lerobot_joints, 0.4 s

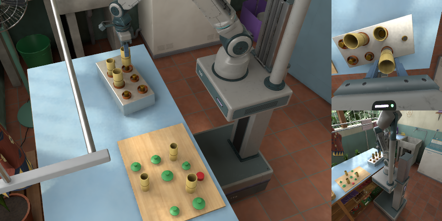R joints 9 32 -29 106 20 48 -48, 480 -253 987, 0 1 -100, 0 -100 -1, 44. Torso joints 567. Base. Camera 712 947 1896, -23 -63 -74, -94 34 0
{"j1.pos": 9.2, "j2.pos": 31.8, "j3.pos": -28.6, "j4.pos": 106.0, "j5.pos": 20.4, "j6.pos": 47.6, "j7.pos": -48.4, "grip.pos": 40, "t1.pos": 566.7, "forward.pos": 0.0, "left.pos": 0.0, "turn_left.pos": 0.0}

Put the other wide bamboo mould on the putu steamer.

{"j1.pos": 9.8, "j2.pos": 32.7, "j3.pos": -28.1, "j4.pos": 106.3, "j5.pos": 21.0, "j6.pos": 46.5, "j7.pos": -48.9, "grip.pos": 31, "t1.pos": 566.6, "forward.pos": 0.0, "left.pos": 0.0, "turn_left.pos": 0.0}
